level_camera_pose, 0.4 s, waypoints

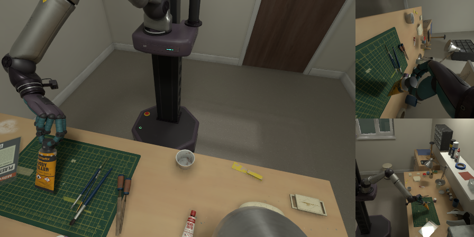R -383 461 331, -17 71 -68, 97 1 -23, 22, tips 15 28 124, 24 67 125, 5 64 124, -10 43 56, -22 42 51. Camera 632, 1 73 68, 100 -1 0
R404615333483571432597501477022t500500500i500500500m500500500r500500500l500500500

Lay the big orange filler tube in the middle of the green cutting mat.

R404620332484570431597500477007t503526491i497483495m500490496l501499501
